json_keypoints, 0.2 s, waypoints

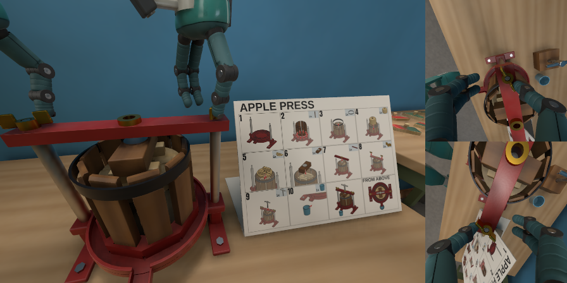R 449 14 287, 0 0 -100, 82 57 0, 58, tips 0 -39 146, 12 36 147, -12 36 146. L 373 243 288, 0 0 -100, 99 -11 0, 58, tips 0 39 145, 12 -36 146, -12 -36 147. Base. Head 0 28. Camera 200 0 346, 88 0 -47, 0 -100 0
{"right": {"points": [448.9, 14.7, 407.0, 417.3, -7.9, 287.0, 481.4, 36.1, 287.0], "thumb": [0.0, -39.1, 146.0], "index": [11.5, 35.7, 146.7], "middle": [-11.5, 35.6, 146.5]}, "left": {"points": [373.5, 242.9, 407.8, 412.0, 239.0, 287.8, 334.9, 247.4, 287.9], "thumb": [0.0, 38.8, 145.2], "index": [11.5, -36.1, 146.3], "middle": [-11.5, -35.6, 146.7]}, "base": [0.0, 0.0, 0.000], "head": [0.000, 0.490]}

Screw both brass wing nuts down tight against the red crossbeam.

{"right": {"points": [444.7, 18.5, 407.0, 414.2, -5.5, 286.9, 476.5, 41.7, 287.1], "thumb": [0.0, -39.8, 146.0], "index": [11.5, 35.7, 146.9], "middle": [-11.5, 35.2, 146.6]}, "left": {"points": [372.7, 238.0, 405.8, 412.4, 234.9, 286.0, 334.5, 239.5, 285.6], "thumb": [0.0, 38.4, 145.1], "index": [11.5, -37.3, 146.2], "middle": [-11.5, -36.4, 146.6]}, "base": [0.1, -0.2, 0.001]}
